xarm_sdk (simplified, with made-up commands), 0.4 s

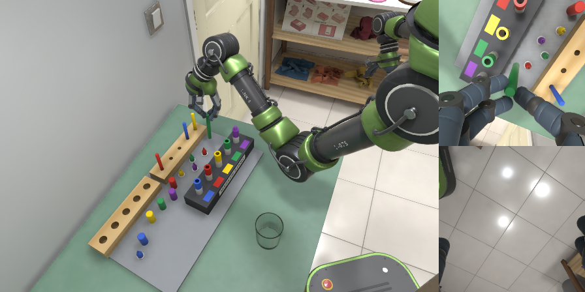R 660 -186 82, 0 0 -100, 100 0 0, 126, tips 0 -75 146, 12 74 147, -12 74 147. L 522 513 244, -4 -4 -100, 31 95 -5, 2, tips 0 10 145, 12 -12 148, -12 -5 146. Base. Camera -204 572 935, 64 -8 -76, -20 -98 -8
right.set_servo_cartesian([660.4, -185.8, 81.6, -179.8, 0.1, 90.0])
right.set_gripper_position(850)
right.move_thumb(0.0, -74.8, 145.6)
right.move_index(11.5, 73.6, 146.7)
right.move_middle(-11.5, 73.6, 146.7)
left.set_servo_cartesian([521.8, 512.9, 243.6, -177.1, -1.7, 161.8])
left.set_gripper_position(12)
left.move_thumb(0.0, 10.1, 145.3)
left.move_index(11.5, -12.2, 147.9)
left.move_middle(-11.5, -5.4, 145.7)
base.move(0.0, 0.0, 0.0)

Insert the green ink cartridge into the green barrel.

right.set_servo_cartesian([660.4, -186.0, 81.6, -179.8, 0.1, 90.0])
left.set_servo_cartesian([511.5, 461.5, 242.1, -176.3, -2.2, 161.8])
left.set_gripper_position(0)
left.move_thumb(0.0, 5.7, 143.6)
left.move_index(11.5, -5.0, 145.5)
left.move_middle(-11.5, -5.3, 145.8)
